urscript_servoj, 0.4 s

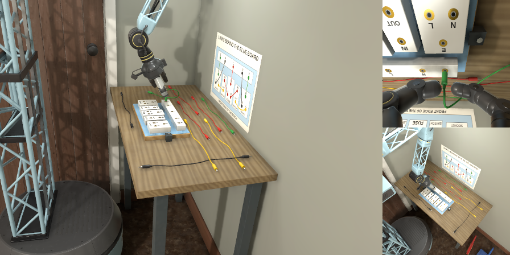R joints -6 80 2 126 6 -54 -89, 512 45 84, 45 -1 -89, 1 100 -1, 14, tips 0 -20 158, 30 125 157, 0 18 160, -30 124 157. Torso joints 901. Camera 265 -1342 616, 24 86 -44, 97 -23 8
servoj([-0.0962, 1.4036, 0.0346, 2.2048, 0.1059, -0.9346, -1.5534])
rq_move(232)
set_thumb([0.000, -0.020, 0.158])
set_index([0.030, 0.125, 0.157])
set_middle([0.000, 0.018, 0.160])
set_ring([-0.030, 0.124, 0.157])
set_torso([0.901])

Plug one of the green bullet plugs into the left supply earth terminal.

servoj([-0.0949, 1.4029, 0.0351, 2.2040, 0.1052, -0.9306, -1.5530])
rq_move(249)
set_thumb([0.000, -0.015, 0.158])
set_middle([0.000, 0.013, 0.160])
